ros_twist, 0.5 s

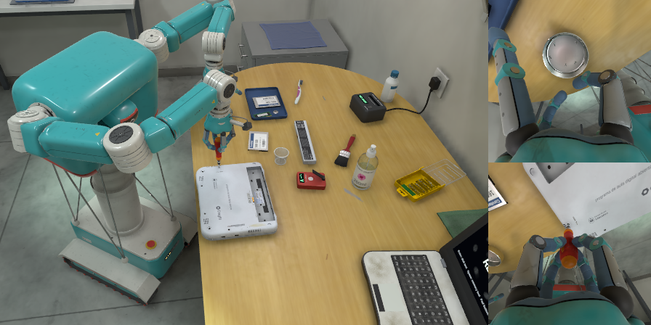R 478 16 879, -3 -1 -100, -66 -75 3, 17, tips 0 -16 121, 14 0 122, 0 14 122, -16 0 122. L 313 288 837, 0 0 -100, 58 -82 0, 17, tips 0 15 111, 93 0 111, 0 -15 112, -96 0 108. Base. Camera 921 -764 1674, -30 65 -69, 90 44 3

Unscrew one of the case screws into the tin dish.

right_twist: {linear: {x: 0.001, y: 0.000, z: 0.021}, angular: {x: 0.00, y: 0.00, z: 0.01}}
right_gripper: {position: 0.002}
right_thumb: {thumb_x: 0.000, thumb_y: -0.013, thumb_z: 0.015}
right_index: {index_x: 0.018, index_y: 0.002, index_z: 0.027}
right_middle: {middle_x: 0.002, middle_y: 0.010, middle_z: 0.017}
right_ring: {ring_x: -0.018, ring_y: 0.004, ring_z: 0.027}
left_twist: {linear: {x: 0.000, y: 0.000, z: 0.000}, angular: {x: 0.00, y: 0.00, z: 0.00}}
left_gripper: {position: 0.017}
left_thumb: {thumb_x: 0.000, thumb_y: 0.000, thumb_z: 0.000}
left_index: {index_x: 0.000, index_y: 0.000, index_z: 0.000}
left_middle: {middle_x: 0.000, middle_y: 0.000, middle_z: 0.000}
left_ring: {ring_x: 0.000, ring_y: 0.000, ring_z: 0.000}
cmd_vel: {linear: {x: 0.000, y: 0.000}, angular: {z: 0.000}}
